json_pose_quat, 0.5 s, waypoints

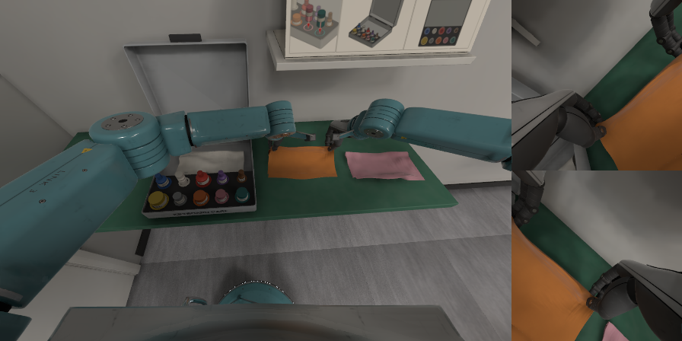R 595 -265 51, 0 0 -100, 100 1 0, 0, tips 17 41 122, 22 55 125, 4 55 124. L 593 -65 52, 0 0 -100, -100 -2 0, 0, tips 17 -43 122, 22 -57 124, 4 -54 124. Base. Camera 177 0 488, 59 0 -81, 0 -100 0
{"right": {"position": [0.595, -0.265, 0.051], "rotation": [0.001, -0.703, -0.711, 0.002], "gripper": 0.000, "thumb": [0.017, 0.041, 0.122], "index": [0.022, 0.055, 0.125], "middle": [0.004, 0.055, 0.124]}, "left": {"position": [0.593, -0.065, 0.052], "rotation": [0.002, -0.713, 0.701, 0.001], "gripper": 0.000, "thumb": [0.017, -0.043, 0.122], "index": [0.022, -0.057, 0.124], "middle": [0.004, -0.054, 0.124]}, "base": [0.000, 0.000, 0.000]}

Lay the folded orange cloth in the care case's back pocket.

{"right": {"position": [0.549, -0.253, 0.173], "rotation": [0.001, -0.704, -0.711, 0.003], "thumb": [0.017, 0.055, 0.116], "index": [0.020, 0.043, 0.120], "middle": [0.005, 0.050, 0.122]}, "left": {"position": [0.547, -0.052, 0.173], "rotation": [0.002, -0.713, 0.701, 0.002], "thumb": [0.017, -0.056, 0.117], "index": [0.021, -0.046, 0.120], "middle": [0.005, -0.050, 0.122]}}
